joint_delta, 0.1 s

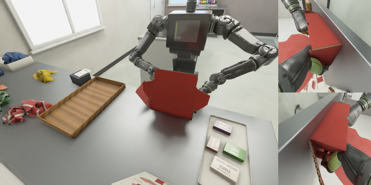R joints 31 30 -55 102 6 -36 -33, 561 -64 895, 87 -15 -47, 16 99 -2, 0, tips 16 36 107, 19 49 108, 6 46 62, -10 43 56, -22 41 51. L joints 60 51 -87 101 32 -21 -24, 557 151 891, 76 8 -64, -8 100 3, 21, tips 15 -34 123, 21 -71 125, 4 -69 125, -12 -67 122, -28 -69 109. Torso joints 468. Base. Camera 1168 131 1450, -71 -36 -60, -41 91 -6

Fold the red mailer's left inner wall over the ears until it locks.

R489495501486484509503500t504520487i505482485m500499501r500499500l500500501 L497499501497498502500479t504472488i499517495m500509496r500502500l500502500 B500500500
